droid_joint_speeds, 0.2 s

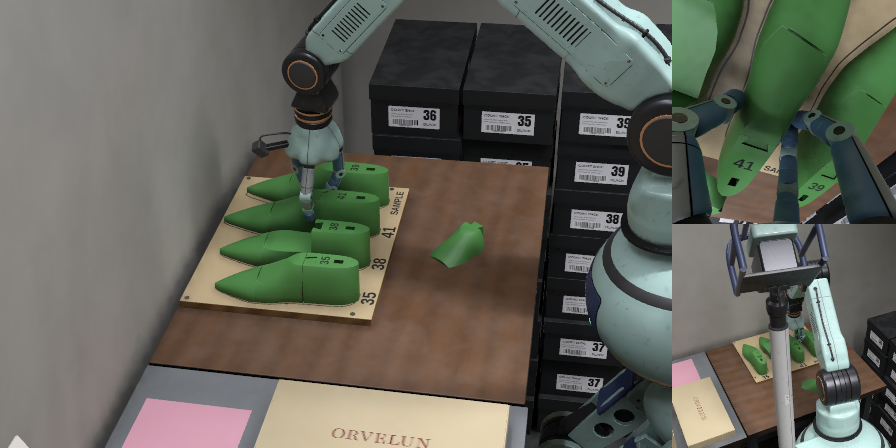R joints 11 36 95 -2 38 81, 516 -117 862, 4 -6 -100, 0 -100 6, 36, tips 0 -49 147, 8 13 149, -9 12 149. Torso joints 265. Base. Camera 113 1403 1858, 20 -81 -56, -98 -21 -4

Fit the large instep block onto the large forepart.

[0.00, 0.00, 0.00, 0.00, 0.00, 0.00, 0.65, 0.000, -0.209, 0.044, 0.070, 0.131, 0.031, -0.065, 0.126, 0.028, 0.000, 0.000, 0.000, 0.00]
